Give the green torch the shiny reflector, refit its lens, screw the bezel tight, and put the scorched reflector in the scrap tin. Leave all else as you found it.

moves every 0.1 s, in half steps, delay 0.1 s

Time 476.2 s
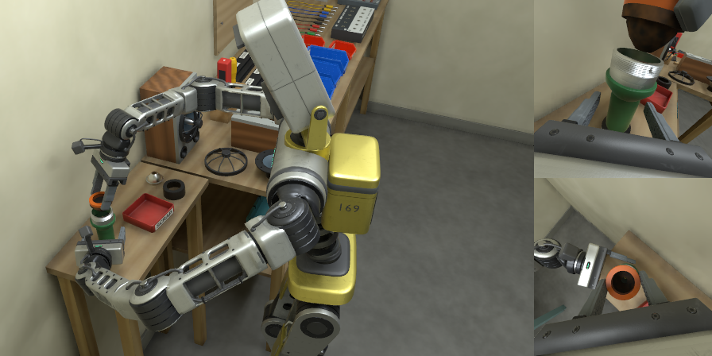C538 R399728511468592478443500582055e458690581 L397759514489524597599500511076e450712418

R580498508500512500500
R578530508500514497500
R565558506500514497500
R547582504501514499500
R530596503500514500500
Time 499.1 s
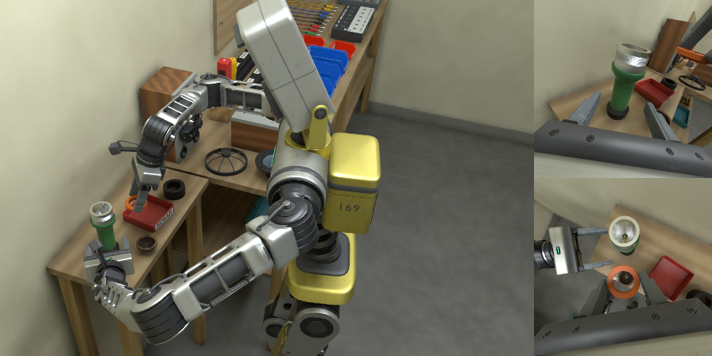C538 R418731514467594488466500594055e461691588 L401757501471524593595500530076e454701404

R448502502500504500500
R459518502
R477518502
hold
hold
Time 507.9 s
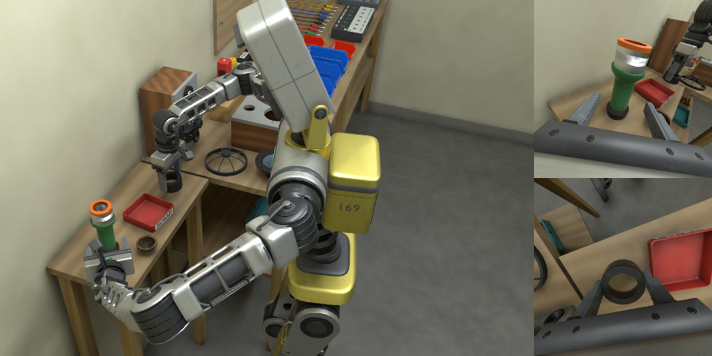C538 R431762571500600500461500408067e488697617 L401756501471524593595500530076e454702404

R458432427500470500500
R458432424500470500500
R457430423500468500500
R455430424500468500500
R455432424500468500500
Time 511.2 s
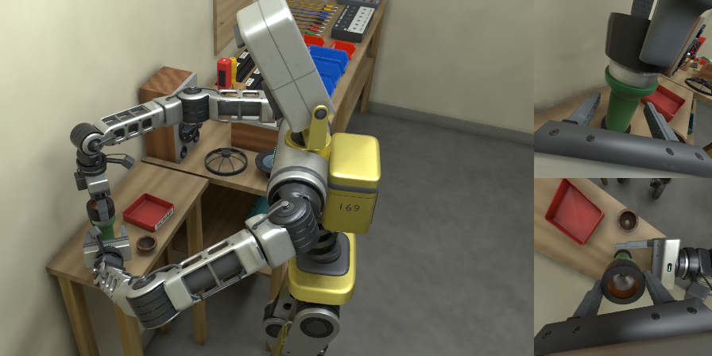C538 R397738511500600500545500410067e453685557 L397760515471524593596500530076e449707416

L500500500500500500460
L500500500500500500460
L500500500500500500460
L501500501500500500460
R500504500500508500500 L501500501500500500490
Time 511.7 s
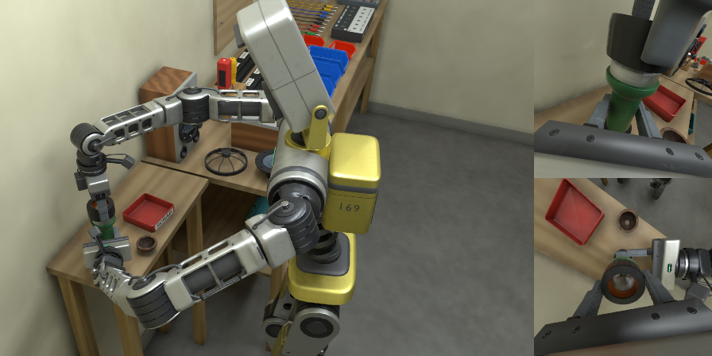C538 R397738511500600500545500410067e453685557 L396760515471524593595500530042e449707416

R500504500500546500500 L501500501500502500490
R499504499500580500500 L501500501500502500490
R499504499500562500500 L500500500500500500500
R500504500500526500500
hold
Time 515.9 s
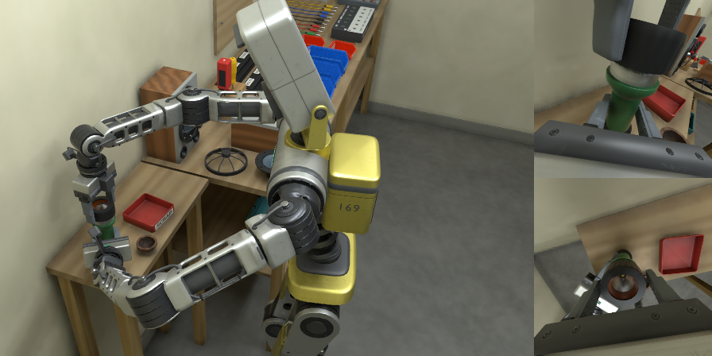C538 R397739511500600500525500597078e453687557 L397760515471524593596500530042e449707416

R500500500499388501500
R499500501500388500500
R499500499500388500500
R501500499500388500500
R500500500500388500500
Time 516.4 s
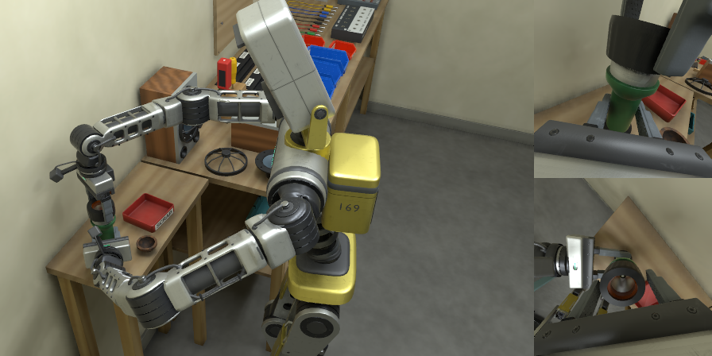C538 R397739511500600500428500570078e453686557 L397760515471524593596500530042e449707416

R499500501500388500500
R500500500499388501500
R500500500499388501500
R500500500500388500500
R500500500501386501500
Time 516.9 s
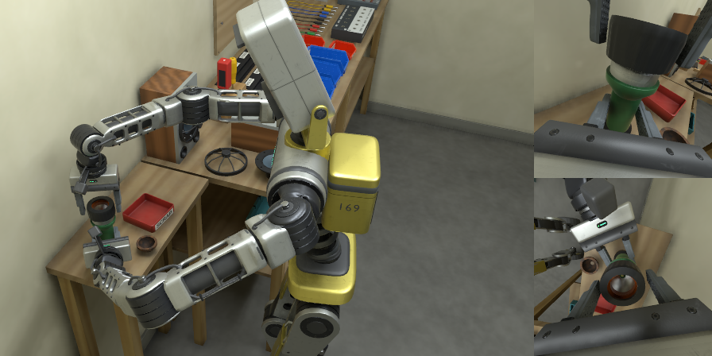C538 R397739511500600500404500473078e453686557 L397760515471524593596500530042e449707416

R500500500501386501500
R499500501500388500500
R500500500500388500500
R500500500500388500500
R500500500500388500500
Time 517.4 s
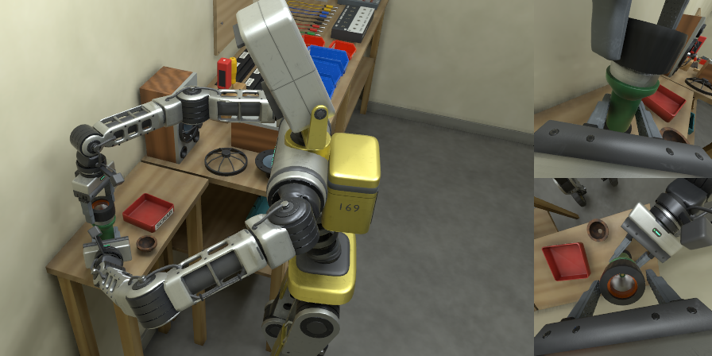C538 R397739511500600500475500403078e453685557 L397760515471524593596500530042e449707416

R501500499500396500500
R500500500500434500500
R500500500500476500500
R500500500500496500500
hold
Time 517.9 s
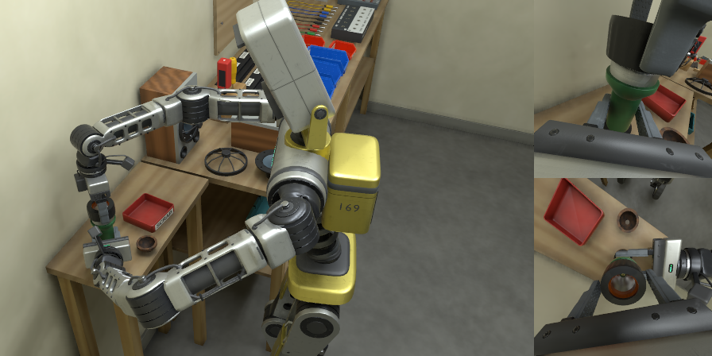C538 R397739511500600500545500410078e453685557 L397760515471524593596500530042e449707416

R500500500500500500460
R500500500500500500460
R500500500500500500460
R500500500500500500490
R500500500500508500490
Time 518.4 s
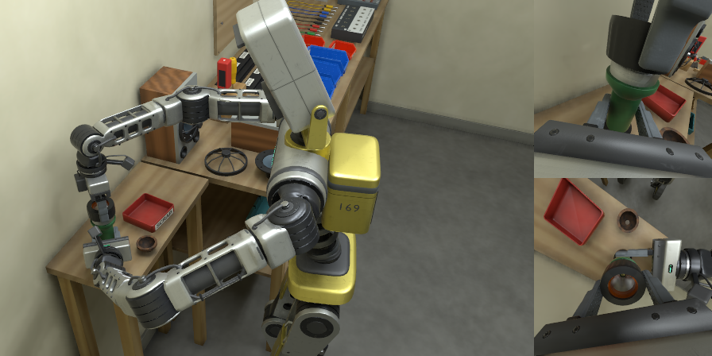C538 R397739511500600500545500411066e453685557 L397760515471524593596500530042e449707416

R500500500500548500490
R500500500500588500500
R500500500500608500500
R500500500500612500500
R500500500500612500500
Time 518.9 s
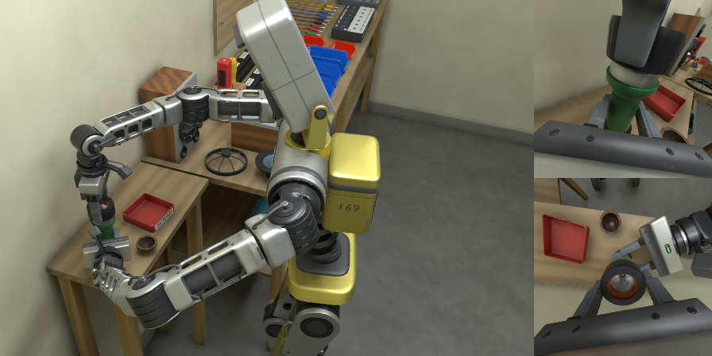C538 R397739511500600500492500400066e453685557 L397760515471524593596500530042e449707416

R500500500499612499500
R500500500499612499500
R500500497500612500500
R500500497500614500500
R499500499500614500500
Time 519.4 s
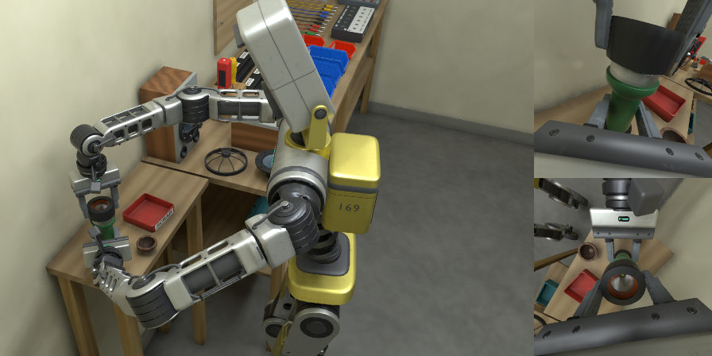C538 R397739512500600501410500456066e453685557 L396760515471524593596500530042e449707416

R500500500497612500500e501510501 Le500502500
R500500500499612501500 L501502501e497496503
R499500499499612501500
R499500499499612499500
R499500499499614499500
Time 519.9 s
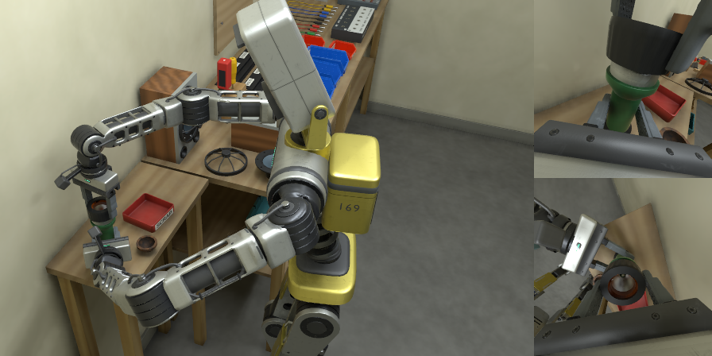C538 R398739512500600501417500556066e453686557 L396760515471524593595500530042e449706416

R499500499499614501500
R499500499499612501500
R497500500499612501500
R497500500500612500500
R497500500500612500500
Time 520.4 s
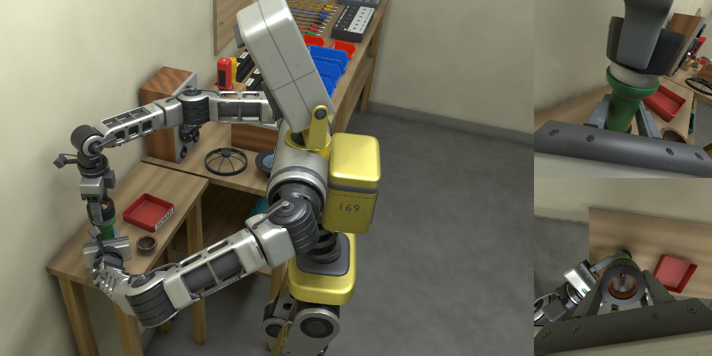C538 R398739511500600501507499600066e453687557 L396760515471524593595500530042e449706416

R497500500499614501500
R499500501499606501511
R497500500500566500500
R497500500500524500500
R500500500
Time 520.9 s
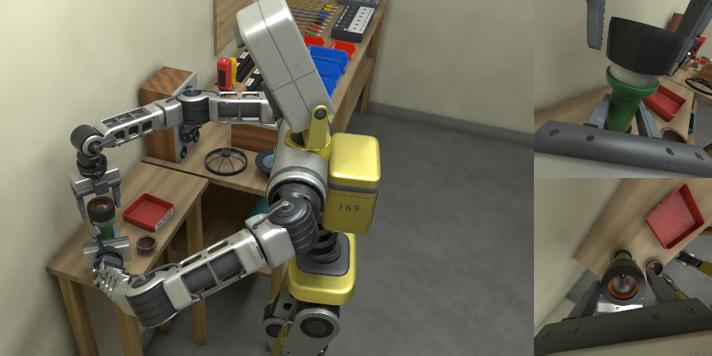C538 R397739511500600500583500556077e453687557 L396760515471524593595500530042e449706416

R501500501499492501500
R500500500500454500500
R500500500500412500500
R500500500500392500500
R500500503500388500500
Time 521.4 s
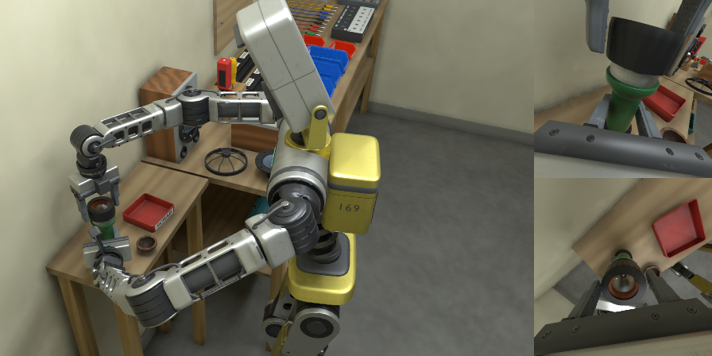C538 R397739511500600500561500579077e453687557 L396760515471524593595500530042e449706416

R500500500500386500500
R500500500500386500500
R500500500499388501500
R500500500499388501500
R500500500500388500500
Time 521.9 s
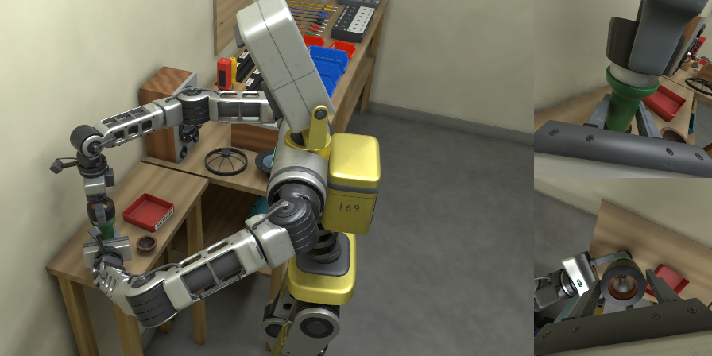C538 R397739511500600500463500593077e453686557 L396760515471524593595500530042e449706416

R500500500500388500500
R500500500500388500500
R499500501500388500500
R500500500500388500500
R500500500499388501500
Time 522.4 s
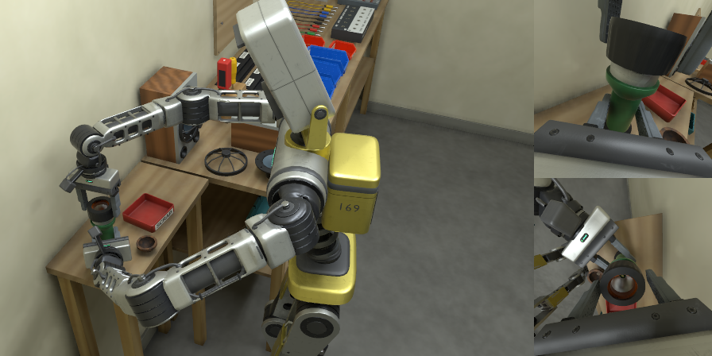C538 R397739511500600500401500514077e453686557 L396760515471524593595500530042e449706416

R500500500499386501500
R499500501500386500500
R500500500501388501500
R500500500500388500500
R500500500500388500500
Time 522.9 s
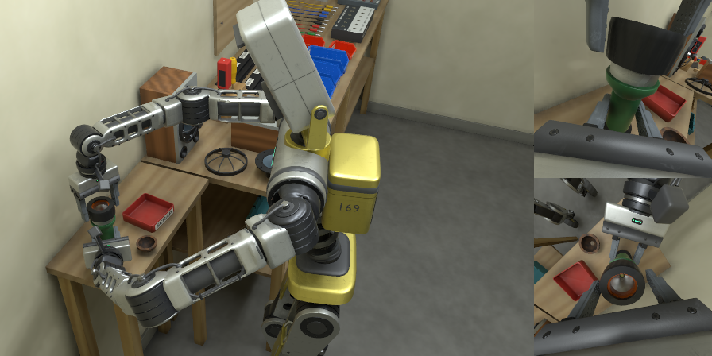C538 R397739511500600500438500421077e453685557 L397760515471524593595500530042e449706416

R500500500500388500500
R500500500499388501500
R500500500499396501500
R500500500500434500500
hold
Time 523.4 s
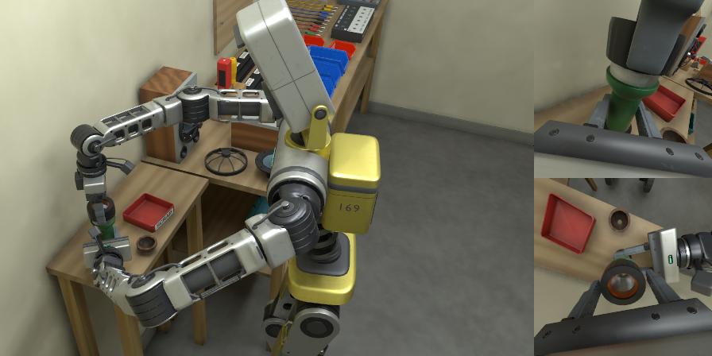C538 R397739511500600500535500406077e453685557 L397760515471524593595500530042e449706416

R500500500500496500500
hold
hold
R500500500500500500460
R500500500500500500460
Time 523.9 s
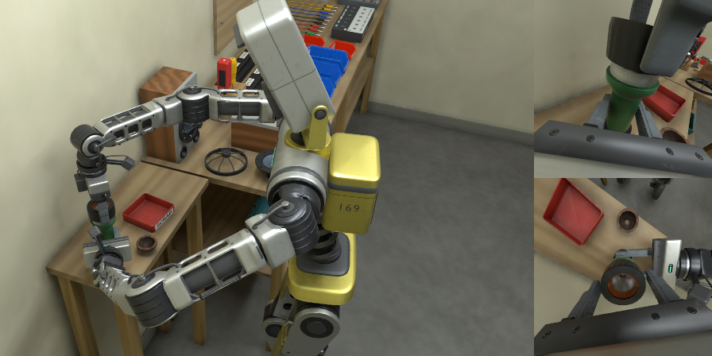C538 R397739511500600500545500411077e453685557 L397760515471524593595500530042e449706416

R500500500500500500460
R500500500500500500490
R500500500500508500490
R500500500500546500490
R500500500500588500500
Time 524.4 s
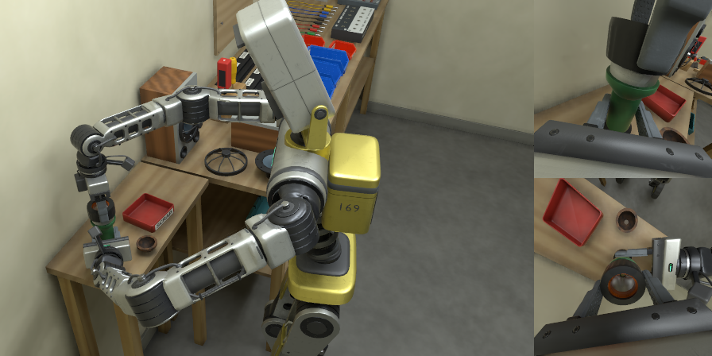C538 R397739511500600500532500405066e453685557 L397760515471524593595500530042e449707416

R500502500501608499500
R500502500501612499500
R500502500500612500500
R500502500499614499500
R500502500499614499500
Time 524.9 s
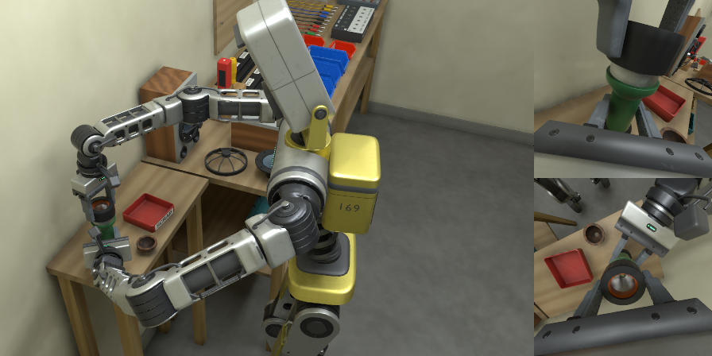C538 R397739512499600500444500417066e453685557 L397760515471524593596500530042e449707416

R501502499499612499500
R499502499499612499500
R499502499499612499500
R499502499499612499500
R499502499499612499500e503510500
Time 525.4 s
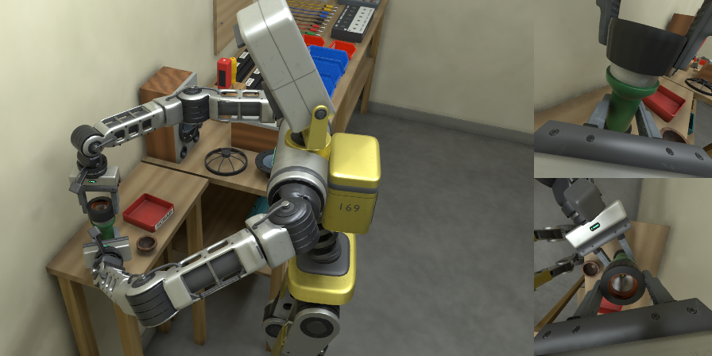C538 R397739512500600501400499507066e453685557 L396760515471524593595500530042e449706416

R499502499499614499500
R499502499497614500500
R499502499497612500500
R499502499497612500500
R499502499497614500500
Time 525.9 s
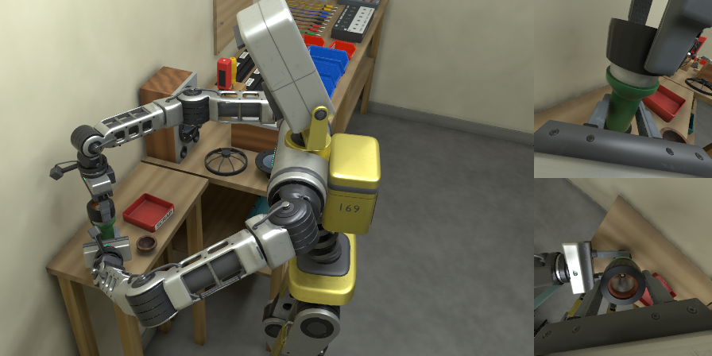C538 R398739512500600501456499590066e453686557 L396760515471524593595500530042e449706416

R499502499497614500500
R497502500497612500500
R496502498497612500500
R497502500499612501500
R497502500499606501512
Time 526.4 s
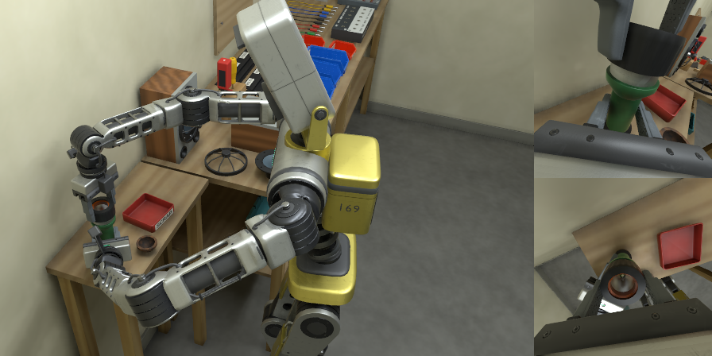C538 R398739511501600501556499583066e453687557 L396760515471524593595500530042e449707416

R497500500499568501500
hold
hold
R499500501500492500500
R500500500500454500500
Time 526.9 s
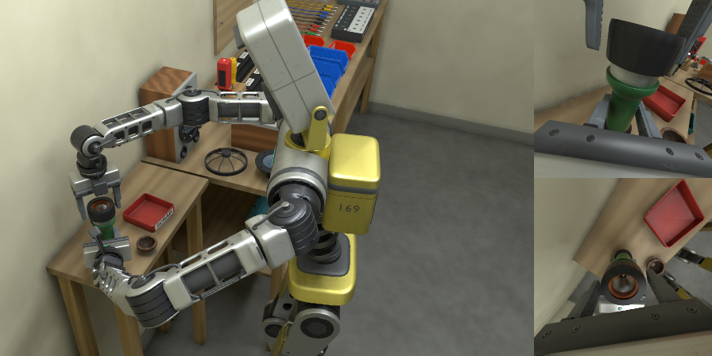C538 R397739511500600500584500555078e453687557 L397760515471524593595500530042e449707416

R500500500500412500500
R500500500499392501500
R500500500500388500500
R500500500500386500500
R500500500500386500500
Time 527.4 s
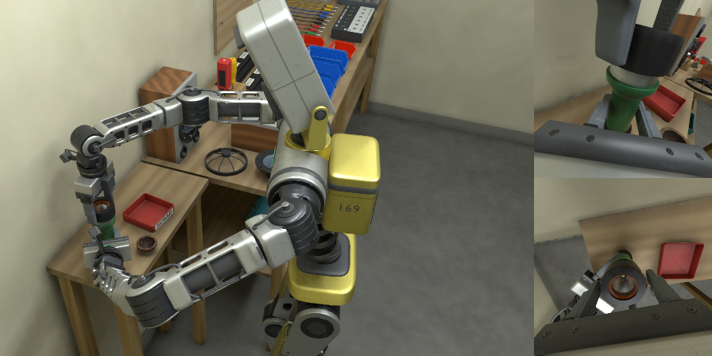C538 R397739511500600500514500599078e453687557 L397760515471524593595500530042e449707416

R499502501500388500500
R500500500500388500500
R500500500499388501500
R501500501499388501500
R500502500500388500500
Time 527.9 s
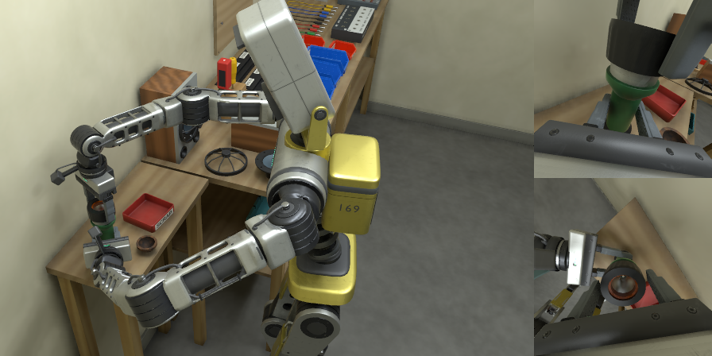C538 R397739511500600500421500562078e453686557 L397760515471524593595500530042e449707416

R499500499500388500500
R500500500500388500500
R500500503500388500500
R500500500500386500500
R499500499499386501500
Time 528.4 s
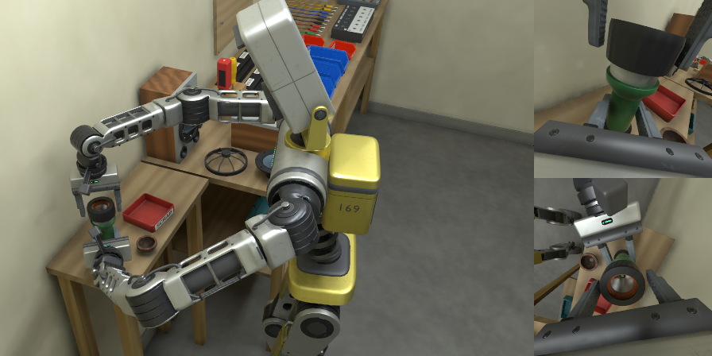C538 R397740512500600500407500463078e453686557 L397760515471524593595500530042e449707416

R500500500499388501500
R501500501500388500500
R500500500500388500500
R499500499500388500500
R500500500501388501500
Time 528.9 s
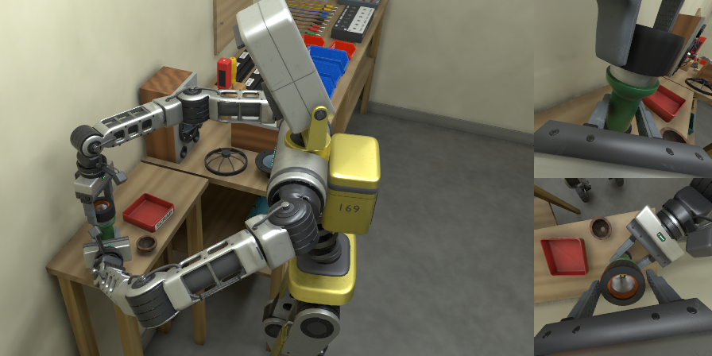C538 R397740511500600500485500401078e453685557 L397760515471524593595500530042e449707416

R500500500501394501500
R499500501500434500500
R500500500499476499500
R500500500
hold
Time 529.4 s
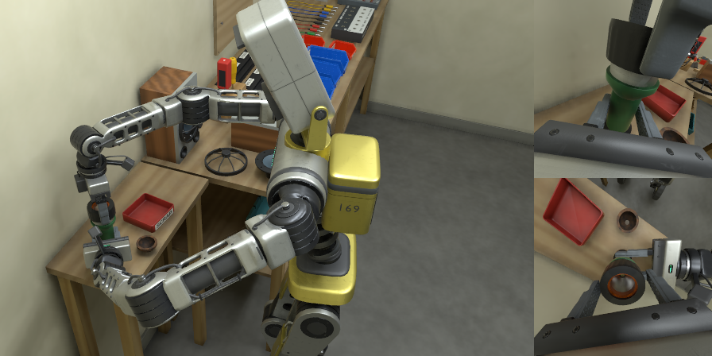C538 R397739511500600500545500411078e453685557 L397760515471524593595500530042e449707416

R500500500500500500460
R500500500500500500460
R500500500500500500460
R500500500500500500490
R500500500500508500490
